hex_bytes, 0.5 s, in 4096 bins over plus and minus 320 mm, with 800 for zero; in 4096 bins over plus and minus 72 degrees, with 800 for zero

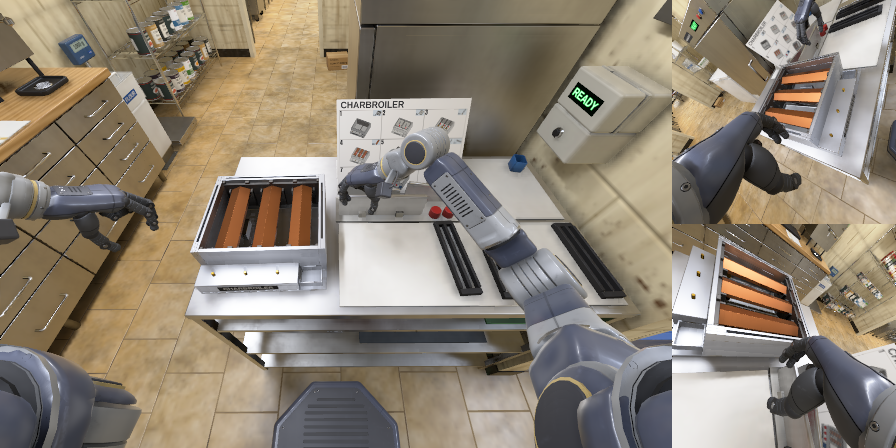R 59 487 442, 0 100 1, -85 0 53, 56, tips 15 11 125, 24 82 126, 6 82 125, -10 41 64, -22 40 58. L -402 409 293, 1 100 -1, -65 0 -76, 56, tips 15 -11 125, 24 -82 125, 6 -82 125, -10 -40 66, -21 -39 60. Base. Head 0 52. Camera 648, 0 79 61, 100 0 0

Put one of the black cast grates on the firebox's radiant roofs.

6594E1807805809B816A18008008008008008008008008007FF8008068017FD8088008008008008008006A0800800800800800800800800800800800800800800800800800800800800
